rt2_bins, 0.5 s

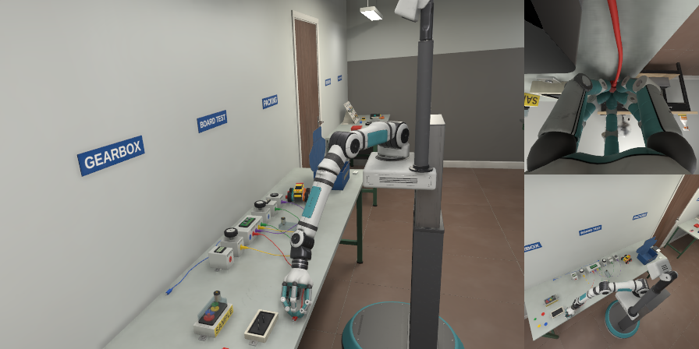R 330 718 22, -4 65 -76, -62 58 53, 7, tips 0 -15 144, 17 0 145, 7 8 142, -5 7 142, -8 -4 142. Base. Camera -27 1761 843, 37 -89 -28, -93 -36 -8

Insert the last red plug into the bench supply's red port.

0 130 109 177 128 128 122 240 128 124 130 134 126 132 132 133 131 125 134 132 122 126 132 128 128 128
